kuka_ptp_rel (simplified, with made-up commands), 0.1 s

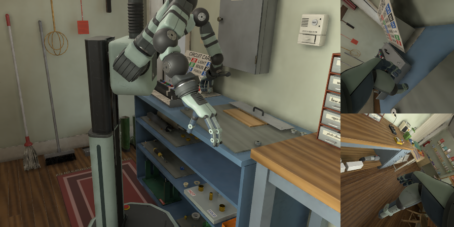R joints 141 5 -78 121 -50 3 -4, 343 -537 247, 0 0 -100, 77 -64 0, 81, tips 13 -10 103, 18 89 104, 3 90 105, -11 90 102. L joints 128 12 -3 110 49 -22 89, 379 436 110, -3 8 -100, 46 -88 -9, 30, tips 12 -18 105, 18 -60 105, 3 -60 105, -11 -61 102. Torso joints 754. Base. Camera 321 -1267 566, -9 94 -33, 100 10 1

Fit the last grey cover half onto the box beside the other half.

R: PTP_REL {A1 -0.03, A2 -0.01, A3 0.03, A4 -0.03, A5 0.02, A6 0.00, A7 0.05}
L: PTP_REL {A1 -0.42, A2 -1.06, A3 0.37, A4 -0.70, A5 -0.32, A6 0.56, A7 -1.38}
L: GRIP(30.3)
